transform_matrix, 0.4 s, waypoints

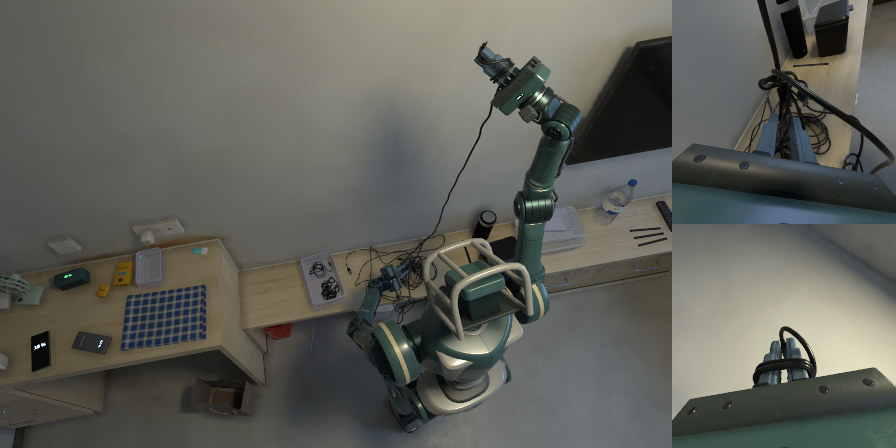R 367 -125 1364, 80 46 39, -24 -35 91, 9. L 466 -81 160, 30 -83 -46, -86 -2 -52, 18. Base. Camera -215 414 1998, 48 -15 -86, -40 -91 -7
right matrix: -0.556 -0.241 0.795 0.367 0.814 -0.350 0.463 -0.125 0.167 0.905 0.391 1.364; gripper: 0.009
left matrix: -0.421 -0.856 0.301 0.466 -0.552 -0.021 -0.833 -0.081 0.720 -0.517 -0.464 0.160; gripper: 0.018
base: 0.000 0.000 0.000

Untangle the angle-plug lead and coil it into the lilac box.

right matrix: -0.556 -0.240 0.795 0.366 0.814 -0.349 0.464 -0.126 0.166 0.906 0.390 1.363; gripper: 0.000
left matrix: -0.421 -0.856 0.301 0.469 -0.553 -0.021 -0.833 -0.086 0.719 -0.517 -0.464 0.158; gripper: 0.000
